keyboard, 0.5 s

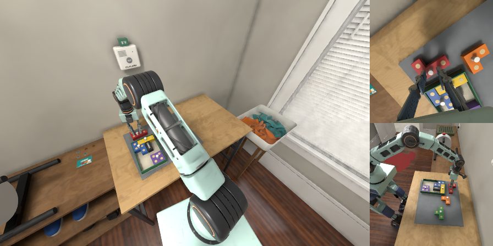R -327 634 545, -1 100 0, 96 1 27, 33. Base. Camera 703, 0 71 70, 100 0 0

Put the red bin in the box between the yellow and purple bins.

> f5 x33
